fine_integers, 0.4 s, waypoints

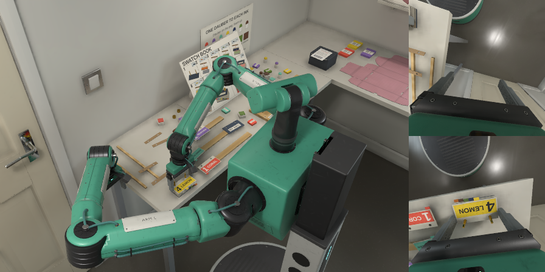R 432 60 833, -1 0 -100, 11 99 0, 99. L 542 321 915, 0 -1 -100, -1 100 -1, 106. Base. Camera -286 839 2055, 45 -58 -68, -79 -61 0
43169,5974,83339,-1694,-31293,-71,9945,54188,32100,91462,84,-31388,199,10644,0,0,0

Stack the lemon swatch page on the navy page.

43172,5947,83302,-1702,-31358,-157,11000,54182,32098,91454,83,-31385,201,10644,8,6,-3
